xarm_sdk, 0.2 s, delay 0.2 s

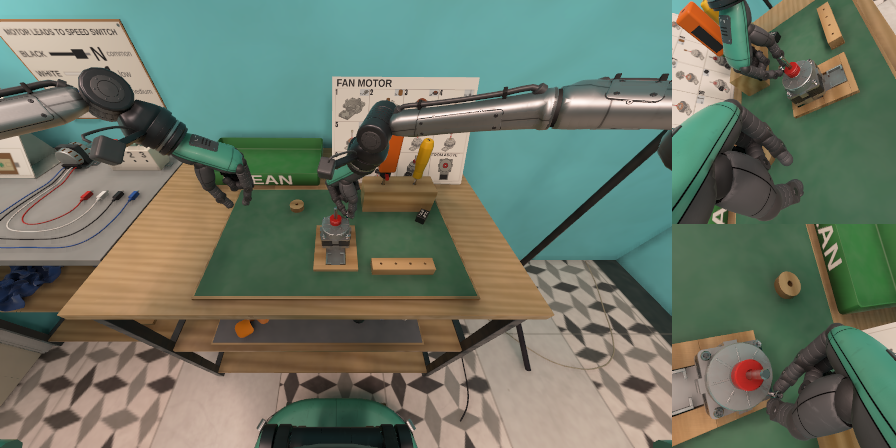R 525 -26 85, -16 -21 -97, 71 66 -26, 0, tips 15 36 124, 16 57 125, 6 44 71, -10 41 63, -21 40 57. L 486 200 154, 0 0 -100, -26 97 0, 7, tips 15 -31 125, 16 -62 126, 7 -44 74, -10 -40 66, -22 -39 60. Base. Head 0 39. Camera 149 0 454, 68 0 -74, 0 -100 0
right.set_servo_cartesian([524.5, -26.0, 85.4, -165.1, 2.7, 133.5])
right.set_gripper_position(0)
right.move_thumb(15.2, 36.3, 124.1)
right.move_index(16.0, 56.5, 125.2)
right.move_middle(6.5, 43.8, 71.5)
right.move_ring(-9.6, 40.8, 63.2)
right.move_little(-20.8, 39.8, 57.0)
left.set_servo_cartesian([486.1, 199.6, 153.9, -179.9, 0.1, -164.9])
left.set_gripper_position(58)
left.move_thumb(15.0, -31.3, 124.5)
left.move_index(15.7, -61.9, 125.7)
left.move_middle(6.6, -43.8, 74.4)
left.move_ring(-10.2, -40.4, 65.9)
left.move_little(-21.7, -39.3, 59.6)
base.move(0.0, 0.0, 0.0)
head.move(0.1, 39.0)

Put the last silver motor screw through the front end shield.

right.set_servo_cartesian([524.8, -25.0, 81.6, -165.1, 3.3, 133.5])
right.set_gripper_position(1)
right.move_thumb(15.2, 40.3, 123.1)
right.move_index(16.0, 52.5, 124.2)
right.move_middle(6.4, 43.7, 71.3)
right.move_ring(-9.7, 40.9, 63.9)
right.move_little(-20.5, 39.8, 56.9)
left.set_servo_cartesian([486.2, 199.5, 153.8, -179.9, 0.0, -164.9])
left.set_gripper_position(61)
left.move_thumb(15.5, -30.8, 124.4)
left.move_index(15.6, -61.9, 125.7)
left.move_middle(6.5, -43.8, 73.7)
left.move_ring(-10.2, -40.3, 65.9)
left.move_little(-21.5, -39.3, 59.7)
base.move(-0.1, 0.0, 0.0)
